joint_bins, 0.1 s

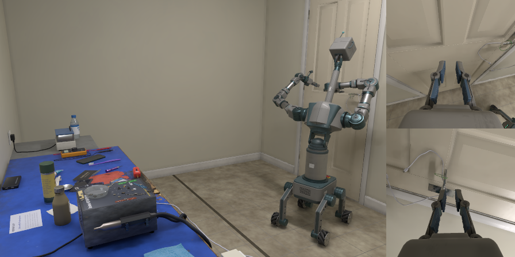R joints 163 5 -90 108 -120 104 -2, 534 57 307, 97 -14 -18, 21 23 95, 20. L joints 136 63 -65 84 -77 67 -4, 668 346 324, 77 -49 -41, -53 -85 0, 24. Torso joints 66. Base. Camera -2315 -1013 588, 67 71 -22, 72 -69 -1

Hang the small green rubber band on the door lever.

done
